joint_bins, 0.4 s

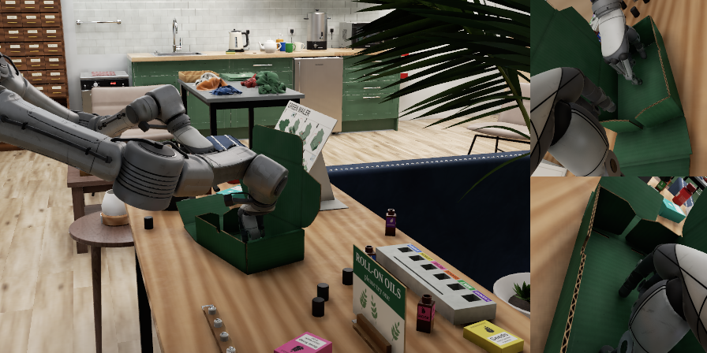R joints 60 35 -66 78 95 -55 -47, 673 -63 16, 1 0 -100, 1 100 0, 42, tips 12 10 131, 16 90 132, 7 47 80, -11 44 71. L joints 36 44 -39 123 49 -76 12, 590 139 133, 8 6 -99, -62 78 0, 71, tips 9 9 133, 16 -109 135, 6 -47 80, -11 -44 71. Torso joints 721. Base. Camera 330 -1430 571, 26 93 -26, 96 -27 -1

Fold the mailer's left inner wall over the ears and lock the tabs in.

128 128 128 128 128 128 128 103 128 128 128 127 128 128 128 128 128 128 128 128 102 130 143 152 100 119 180 181 128 128 128 128 128 128 128 128 128 128 128 128 128 128 128 128
